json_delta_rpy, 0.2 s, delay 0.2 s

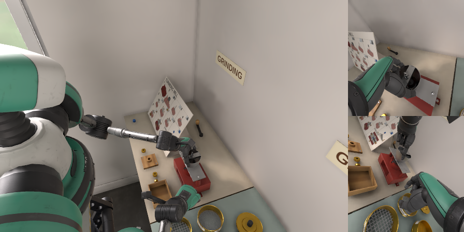R 382 -33 139, 14 11 -98, 75 64 17, 24, tips 15 19 124, 16 74 125, 6 43 74, -10 40 66, -21 39 59. L 482 148 161, 26 -23 -94, -67 -74 0, 52, tips 15 -2 125, 14 -93 126, 6 -45 63, -10 -43 56, -22 -41 51. Base. Camera 220 -404 906, 24 73 -64, 94 -33 -2

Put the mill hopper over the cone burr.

{"left": {"position": {"x": 0.4, "y": -0.2, "z": -2.0}, "grip": 0.39, "thumb": {"thumb_x": -1.6, "thumb_y": 10.2, "thumb_z": 0.7}, "index": {"index_x": -0.5, "index_y": -8.7, "index_z": -0.1}}}
